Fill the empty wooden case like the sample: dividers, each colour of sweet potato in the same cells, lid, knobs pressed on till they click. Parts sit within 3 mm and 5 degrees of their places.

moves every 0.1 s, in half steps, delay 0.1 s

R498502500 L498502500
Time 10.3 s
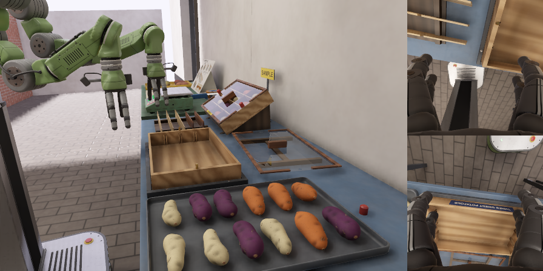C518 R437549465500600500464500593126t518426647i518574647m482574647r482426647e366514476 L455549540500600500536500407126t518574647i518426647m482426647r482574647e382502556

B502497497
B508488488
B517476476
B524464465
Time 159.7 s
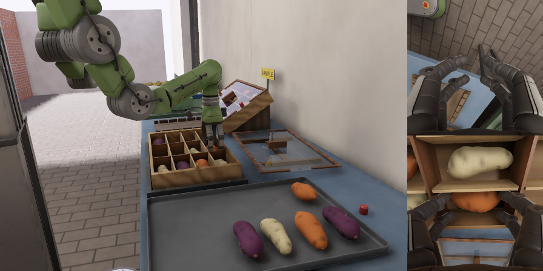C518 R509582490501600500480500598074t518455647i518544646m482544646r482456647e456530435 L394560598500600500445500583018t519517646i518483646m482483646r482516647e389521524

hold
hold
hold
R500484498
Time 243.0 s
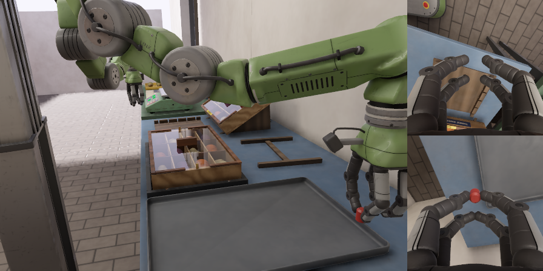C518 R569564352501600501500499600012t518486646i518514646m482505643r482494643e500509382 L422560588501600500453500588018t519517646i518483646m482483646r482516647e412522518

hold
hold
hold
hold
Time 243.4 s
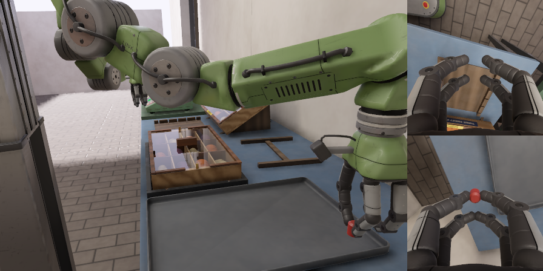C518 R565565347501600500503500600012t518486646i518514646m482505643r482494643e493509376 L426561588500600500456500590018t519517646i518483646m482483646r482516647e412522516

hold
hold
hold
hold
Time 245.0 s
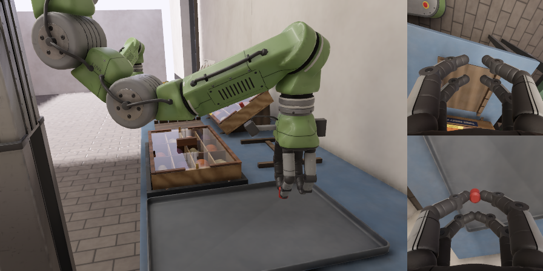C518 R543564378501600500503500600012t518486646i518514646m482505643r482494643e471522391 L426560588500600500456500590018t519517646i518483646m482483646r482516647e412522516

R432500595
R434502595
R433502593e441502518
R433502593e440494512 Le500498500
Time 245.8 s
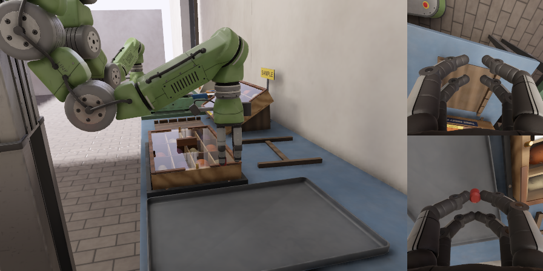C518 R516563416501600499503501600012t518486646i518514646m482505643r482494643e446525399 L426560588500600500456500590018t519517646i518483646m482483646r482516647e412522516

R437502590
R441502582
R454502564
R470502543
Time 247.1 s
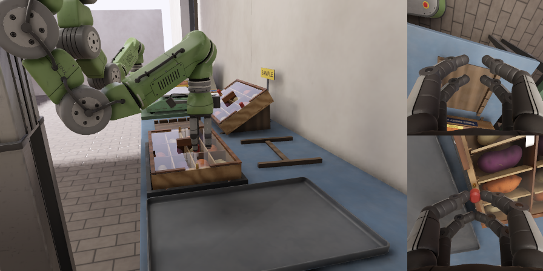C518 R501563438500600500503500600012t518486646i518514646m482505643r482494643e440527398 L426560588500600500456500590018t519517646i518483646m482483646r482516647e412522516

R498514498
R498514498
R498514498e496498496
R498514498e496498498
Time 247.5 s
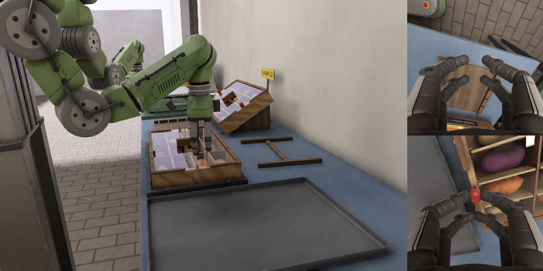C518 R501565438500600500503500600012t518486646i518514646m482505643r482494643e440528397 L426560588500600500456500590018t519517646i518483646m482483646r482516647e412522516

R498516498e496500498
R500516498
R500514498
R500514500
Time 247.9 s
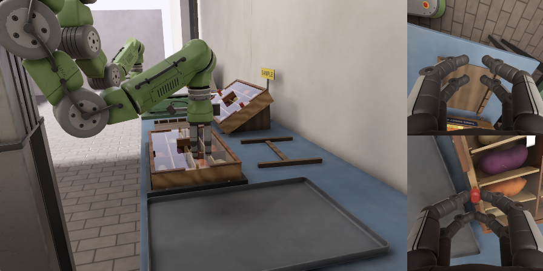C518 R501568438500600500503500600012t518486646i518514646m482505643r482494643e439528397 L426560588500600500456500590018t519517646i518483646m482483646r482516647e412521516

R498514500
R500514498
R500512500
R500514498
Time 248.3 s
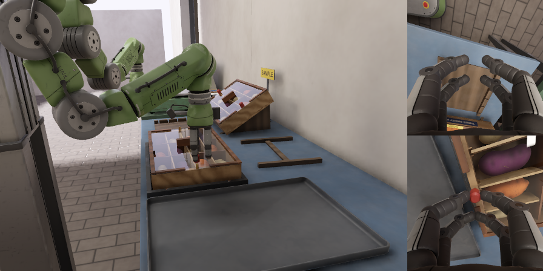C518 R501570438500600500503500600012t518486646i518514646m482505643r482494643e439529397 L426560588500600500456500590018t519517646i518483646m482483646r482516647e412521516

R498514498
R500514500
R500512500t500509496i500488495m500493497r500507497
Rt500502499i500497499m500498499r500502499
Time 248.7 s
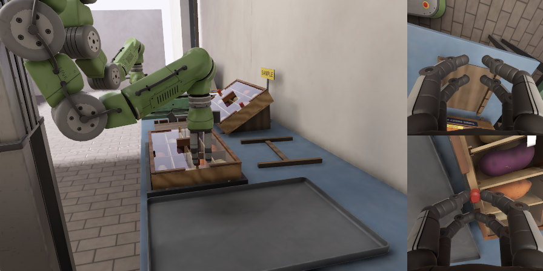C518 R501573438500600500503500600012t518486646i518514646m482505643r482494643e438529396 L426560588500600500456500590018t519517646i518483646m482483646r482516647e412521516

Rt500499500i500501500m500501500r500499500
Rt500499500i500501500m500501500r500499500
Rt500498500i500501500m500502500r500498500
Rt500498500i500502500m500502500r500498500
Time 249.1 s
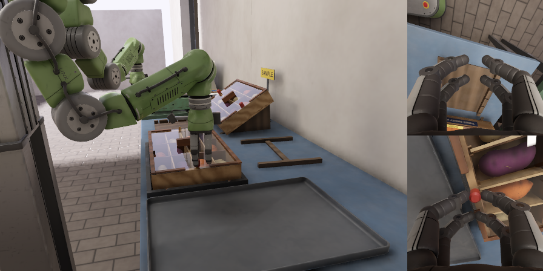C518 R501574438500600500503500600016t518485646i518516646m482506643r482492643e438530396 L426560588500600500456500590018t519517646i518483646m482483646r482516647e412521516

Rt500497500i500503500m500503500r500497500
Rt500498500i500502500m500505501r500496501
Rm500508502r500494502
Rm500508502r500494502
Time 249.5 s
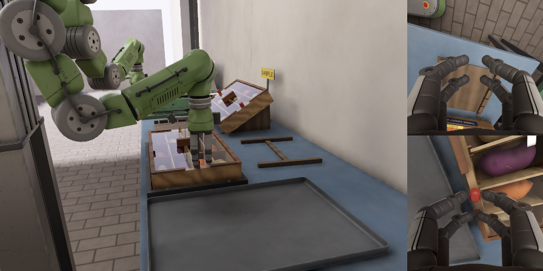C518 R501574438500600500503500600021t518482646i518519646m482510643r482489644e438530396 L426560588500600500456500590018t519517646i518483646m482483646r482516647e412521516

Rt500499500m500507502r500494502
hold
Ri500501500r500497501
hold
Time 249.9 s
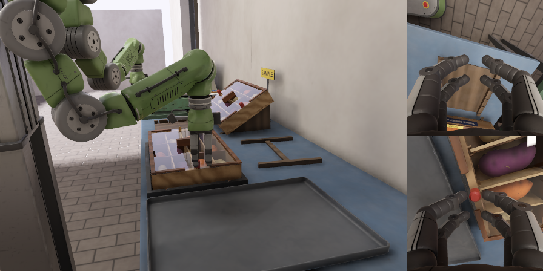C518 R501574438500600500503500600022t518481646i518519646m482518646r482482646e438530396 L426560588500600500456500590018t519517646i518483646m482483646r482516647e412521516

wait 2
R500498498
R502494496
R502490498
R500490498t500501500i500498500m500499500r500502500
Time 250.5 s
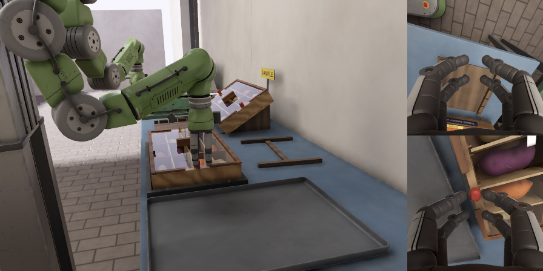C518 R501573437500600501503499600023t518481646i518520646m482518646r482481646e438529396 L426560588500600500456500590018t519517646i518483646m482483646r482516647e412521516

R500490498t500504500i500495500m500497500r500504500
R500492498r500504500
R500494500t500504500i500495500m500496500r500504500
Rt500504500i500495500r500504500
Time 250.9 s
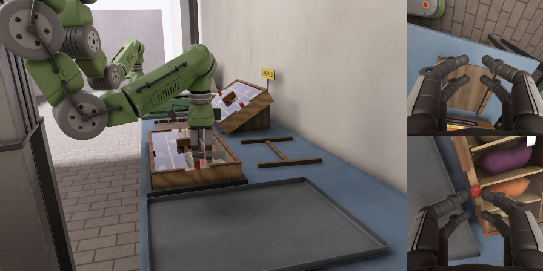C518 R501570437500600501503499600017t518484646i518516647m482516646r482484646e439529397 L426560588500600500456500590018t519517646i518483646m482483646r482516647e412521516

Rt500504500i500495500m500496500r500504500
Rt500504500i500495500r500505500
Rt500504500i500495500m500496500r500505500
Rt500504500i500495500r500505500
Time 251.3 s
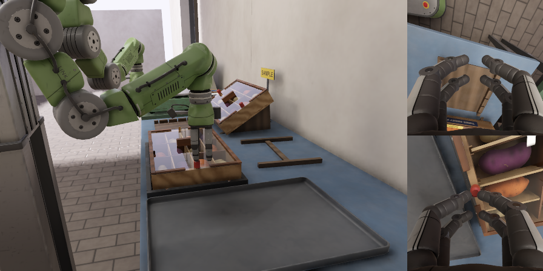C518 R501570437500600500503500600005t518489646i518510647m482512646r482489646e439529397 L426560588500600500456500590018t519517646i518483646m482483646r482516647e412521516

R498506498t500504501i500495500m500496501r500505500
R498512498t500504501i500496500m500496501r500505500
R500514498t500504500m500496500r500503500
R500516498498500500500t500503499i500497499m500497499r500502499
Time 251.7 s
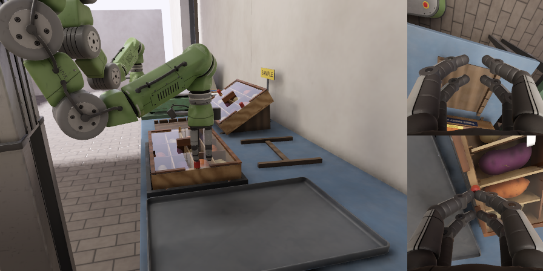C518 R501570438500600501503499600000t518493648i518506647m482509647r482494647e439529397 L426560588500600500456500590018t519517646i518483646m482483646r482516647e412521516

R500522496t500509495i500488495m500488494r500512494
R500526496t500521488i500472484m500472483r500528483
R500528494t500526485i500466478m500466478r500534477
R498530494t500522488i500473484m500472483r500527483
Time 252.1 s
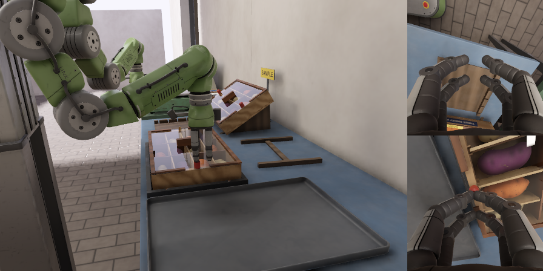C518 R501571438500600500503500600000t519493647i518504645m482507646r482496646e439529397 L425560588501600500456501590018t519517646i518483646m482483646r482516647e412521516

R498536496t500517491i500479489m500478488r500521488
R498540496t500513495i500485494m500485493r500515493
R504504500500500500500t500508497i500491497m500491496r500509496
Rt500508498i500493499m500492497r500508497
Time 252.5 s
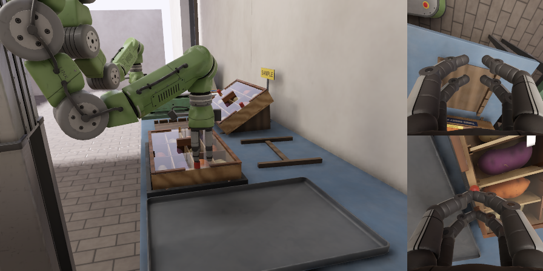C518 R501571438500600500503500600000t519493646i518503644m482507646r482496646e440529398 L425560588501600500456501590018t519517646i518483646m482483646r482516647e412522516

Ri500492497m500491496r500509496
Ri500492497m500491496r500508496
hold
hold
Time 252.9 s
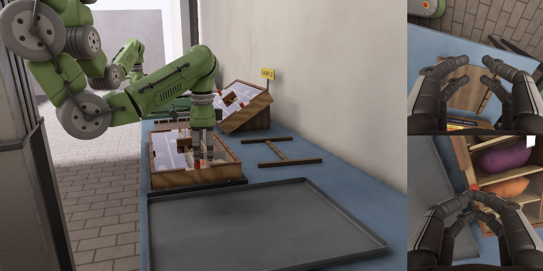C518 R502571438499600501503499600000t519493647i518504646m482507647r482496646e440529397 L426560588501600500456500590018t519517646i518483646m482483646r482516647e412522516

R500496498
R500484498
R500464500i500490496m500490496r500509496
R498454498t500510496i500489495m500489495r500511495e504472504 Le500500500
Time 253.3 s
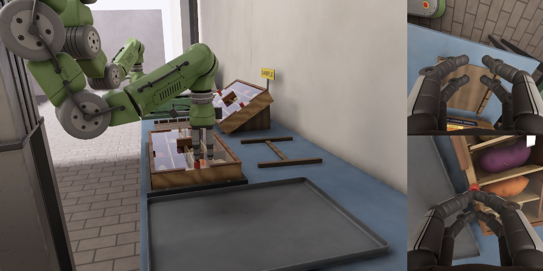C518 R502569438500600501503499600000t519493647i518504646m482507646r482496646e440529397 L426560588500600500456500590018t519517646i518483646m482483646r482516647e412521516

R498466498i500488494m500488494r500512494
Rt500511495i500486494m500486494r500513494
Rt500512494i500485493m500485493r500515493
Rt500513494i500484492m500484492r500516492
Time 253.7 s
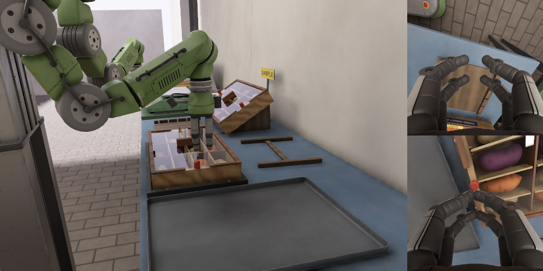C518 R502563438500600501503499600000t519493647i518504646m482507646r482496646e440525398 L426560588501600500456501590018t519517646i518483646m482483646r482516647e412522516

Rt500514493i500483491m500483491r500517491
Rt500506496i500492496m500493496r500507496
Rt500503498i500496498m500497498r500503498
R500504498
Ri500497498
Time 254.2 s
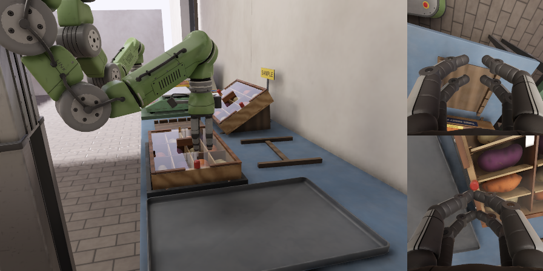C518 R502563438500600501503499600000t519492647i518504646m482508646r482495646e440525398 L426560588500600500456500590018t519517646i518483646m482483646r482516647e412522516

hold
hold
R511502480t500502498i500498499m500498499r500501499 Le500510504
R524504457t500494499i500507500m500506500r500493500
R539506432t500485500i500517501m500514501r500483501
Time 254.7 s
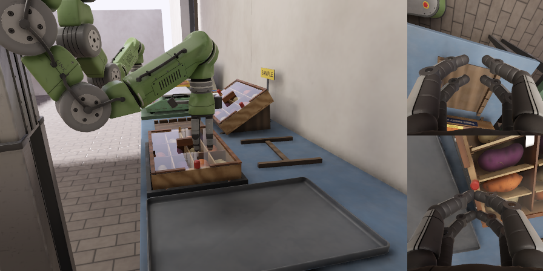C518 R503563437500600501503499600000t519492647i518505646m482508646r482495646e441525398 L426560588500600500456501590018t519517646i518483646m482483646r482516647e412522516

R549504414t500484500i500519501m500516501r500482501
R550506400
R546506392r500494500
R536506391t500499500i500502500m500502500
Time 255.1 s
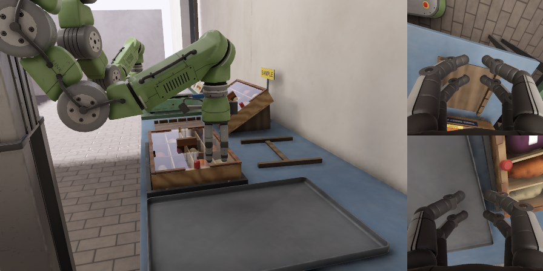C518 R512564420499600501503499600030t519476646i518522647m482522647r482478647e442525398 L426560588501600500456500590018t519517646i518483646m482483646r482516647e412523516

R528506387
R518504383t500501501m500499500
R510504384i500499500
R499506382t500502500r500501500
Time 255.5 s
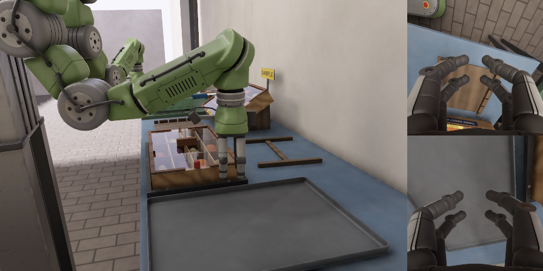C518 R518564397500600502503498600033t519476646i518524647m482524647r482476647e444524398 L426560588501600500456501590018t519517646i518483646m482483646r482516647e412523516

R493506382
R484504385i500499500
R478504385
R472504385
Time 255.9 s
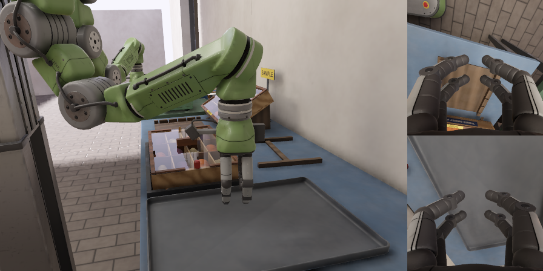C518 R517565373500600502503498600030t519477647i518523647m482523647r482477647e446523396 L426560588501600500456501590018t519517646i518483646m482483646r482516647e412523516

R472504385496500500500
R470508387
R470512389
R472522397
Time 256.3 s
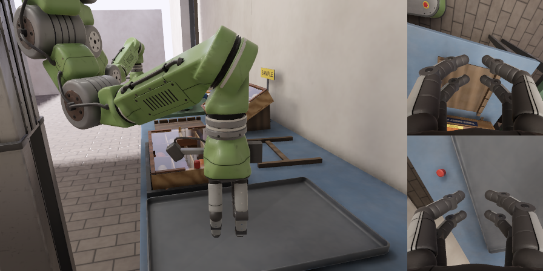C518 R510566347500600501503499600030t519477647i518523647m482523647r482477647e451522390 L426560588501600500456501590018t519517646i518483646m482483646r482516647e412523516

R477534413
R486552445
R493566474
R498564494
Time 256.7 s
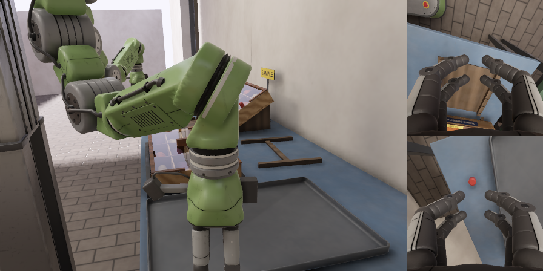C518 R506572333500600501503499600030t519477647i518523647m482523647r482477647e453523386 L426560588501600500456500590018t519517646i518483646m482483646r482516647e412523516

R500550500
R500528502
hold
hold
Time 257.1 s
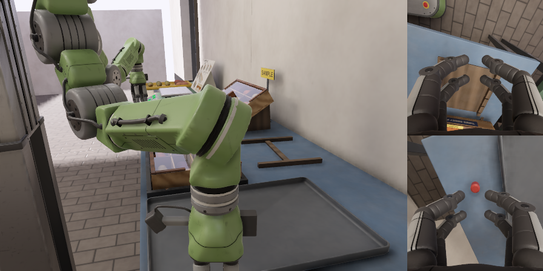C518 R506582332499600500503500600030t519477647i518523647m482523647r482477647e452526386 L426560588500600500456500590018t519517646i518483646m482483646r482516647e412523516

hold
hold
R500522498e500516500 Le500510502
R498540496t500503500i500497500m500497500r500503500
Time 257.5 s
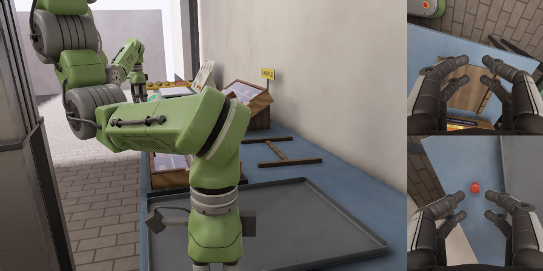C518 R506582332500600500503500600030t519477647i518523647m482523647r482477647e452526386 L426560588500600500456500590018t519517646i518483646m482483646r482516647e412523516

R498546498t500508500i500491500m500491500r500509500
R500536498t500509500i500491500m500490500r500509500
R498526500t500504499i500493498m500493498r500507498
Rt499500500i500499500m500498500r500502500
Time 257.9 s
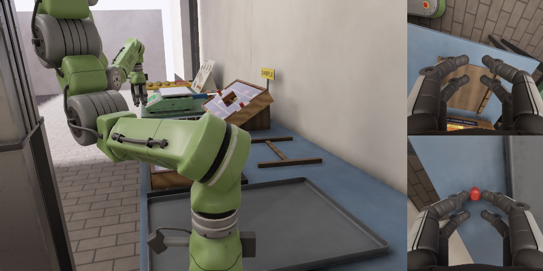C518 R506591332499600500503500600015t519485647i518516647m482515647r482485647e452529386 L426560588500600500456500590018t519517646i518483646m482483646r482516647e413524517

Rt500501500i500498500m500498500r500501500
Rt500507498i500491497m500492497r500508497
Rt500512495i500483493m500484493r500516493
Rt500514494i500480491m500482492r500518492
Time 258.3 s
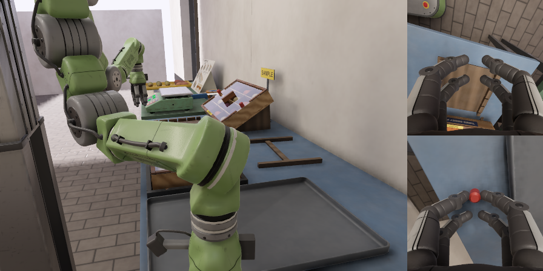C518 R506591332500600500503500600013t519486646i518514646m482507644r482493644e452529386 L426560588500600500456500590018t519517646i518483646m482483646r482516647e413524517

Rm500488494
Rm500489495r500511495
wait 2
R500484500
R500462500
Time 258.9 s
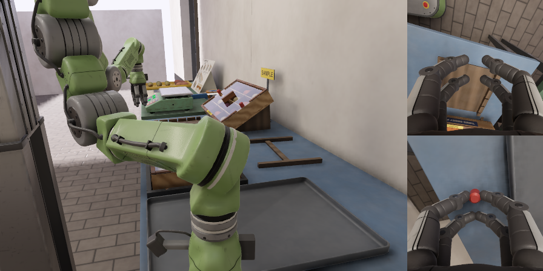C518 R506591332500600500503500600012t519486646i518514646m482506643r482494643e452529386 L426560588500600500456500590018t519517646i518483646m482483646r482516647e413524517

R500436502
R502418506
R509412528
R518420553
